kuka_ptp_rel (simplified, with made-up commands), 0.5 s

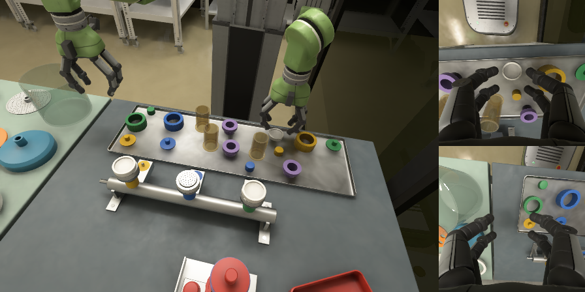R joints 15 -26 74 63 124 143 8, 441 -291 146, 0 0 -100, -19 98 0, 60, tips 18 -38 146, 18 38 146, -18 38 147, -18 -38 146. L joints -3 -35 38 102 130 135 43, 334 185 57, 0 0 -100, -2 100 0, 46, tips 18 31 147, 18 -31 147, -18 -31 146, -18 31 147. Torso joints 836. Base. Camera 852 132 518, -63 -14 -76, -27 96 4

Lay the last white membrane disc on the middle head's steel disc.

R: PTP_REL {A1 -0.03, A2 0.05, A3 -0.02, A4 -0.04, A5 -0.01, A6 0.00, A7 0.02}
R: GRIP(60.5)
L: PTP_REL {A1 0.09, A2 2.49, A3 -5.52, A4 -1.78, A5 5.12, A6 -8.01, A7 5.02}
L: GRIP(28.6)
L: SET_thumb({thumb_x 0.0, thumb_y -9.1, thumb_z 0.0})
L: SET_index({index_x 0.0, index_y 8.3, index_z 0.0})
L: SET_middle({middle_x 0.0, middle_y 7.0, middle_z 0.0})
L: SET_ring({ring_x 0.0, ring_y -8.2, ring_z 0.0})
